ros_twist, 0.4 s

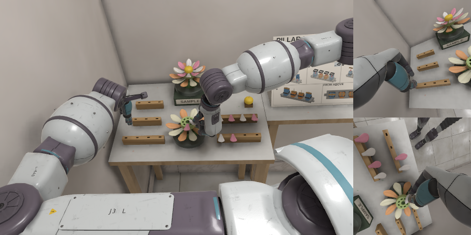R 601 235 127, 67 36 -65, -66 -12 -74, 0, tips 21 47 153, 25 66 155, 9 56 79. L 683 480 171, 0 0 -100, -100 0 0, 5, tips 21 -40 153, 24 -76 155, 8 -55 93. Base. Camera -100 410 928, 68 -10 -72, -25 -96 -11

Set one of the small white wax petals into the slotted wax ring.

right_twist: {linear: {x: 0.000, y: -0.002, z: -0.010}, angular: {x: 0.00, y: 0.00, z: 0.00}}
right_gripper: {position: 0.000}
right_thumb: {thumb_x: 0.000, thumb_y: 0.000, thumb_z: 0.000}
right_index: {index_x: 0.000, index_y: 0.000, index_z: 0.000}
right_middle: {middle_x: 0.000, middle_y: 0.000, middle_z: 0.000}
left_twist: {linear: {x: 0.000, y: 0.000, z: 0.000}, angular: {x: 0.00, y: 0.00, z: 0.00}}
left_gripper: {position: 0.005}
left_thumb: {thumb_x: 0.000, thumb_y: 0.000, thumb_z: 0.000}
left_index: {index_x: 0.000, index_y: 0.000, index_z: 0.000}
left_middle: {middle_x: 0.000, middle_y: 0.000, middle_z: 0.000}
cmd_vel: {linear: {x: 0.000, y: 0.000}, angular: {z: 0.000}}
